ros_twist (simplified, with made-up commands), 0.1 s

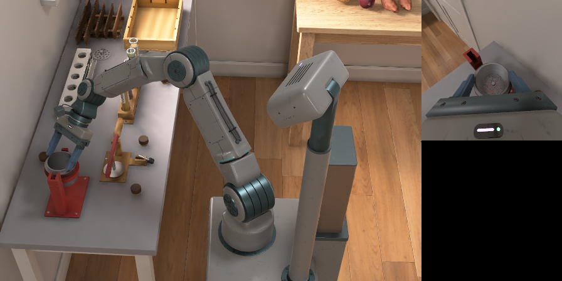R 619 -182 163, 44 54 -71, 78 -63 0, 79. Base. Camera 109 1110 1598, 3 -69 -72, -100 -4 -1

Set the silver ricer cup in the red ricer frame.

twist: {linear: {x: 0.005, y: 0.004, z: -0.047}, angular: {x: 0.00, y: 0.00, z: 0.00}}
gripper: {position: 0.069}
cmd_vel: {linear: {x: 0.000, y: 0.000}, angular: {z: 0.00}}
